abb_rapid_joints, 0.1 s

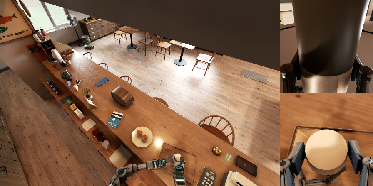R joints 80 13 -60 63 -131 60 21, 762 -24 210, 73 32 -61, 41 -91 1, 68. L joints 67 13 -71 54 -137 -4 -159, 777 -31 132, 77 -64 0, 64 77 -1, 62. Torso joints 451. Base. Camera 363 27 1383, 49 46 -74, 65 -76 -4
T_ROB_R: MoveAbsJ [80.1,12.9,-59.9,63.4,-131.0,59.6,21.4], vmax, fine, tool0;
T_ROB_R: g_MoveTo 68.0;
T_ROB_L: MoveAbsJ [66.6,12.7,-71.3,53.5,-137.2,-4.2,-158.8], vmax, fine, tool0;
T_ROB_L: g_MoveTo 61.8;
Set_torso [451.3];
Set_base [0.0,0.0,0.0];

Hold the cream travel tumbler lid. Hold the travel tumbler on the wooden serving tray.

T_ROB_R: MoveAbsJ [80.5,12.7,-59.8,62.8,-130.7,59.8,21.1], vmax, fine, tool0;
T_ROB_R: g_MoveTo 58.3;
T_ROB_L: MoveAbsJ [66.7,12.6,-71.3,53.6,-137.3,-4.1,-158.9], vmax, fine, tool0;
T_ROB_L: g_MoveTo 52.3;
Set_base [0.1,0.2,0.0];
